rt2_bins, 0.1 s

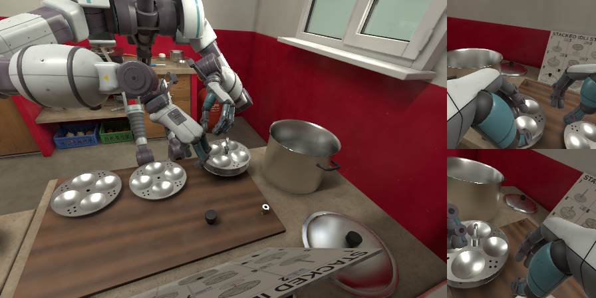R 715 -43 103, -6 21 -98, 93 36 2, 30, tips 21 33 154, 34 84 155, 9 83 155. L 627 60 131, 36 -52 -78, -88 -46 -10, 30, tips 22 -33 153, 33 -83 155, 9 -83 154. Base. Camera 1163 -237 480, -68 45 -58, 50 86 8

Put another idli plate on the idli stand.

0 130 113 125 138 131 137 191 128 128 128 128 128 128 128 128 128 128 116 124 128 126 129 190 128 128 128 128 128 128 128 128 128 128 128 128
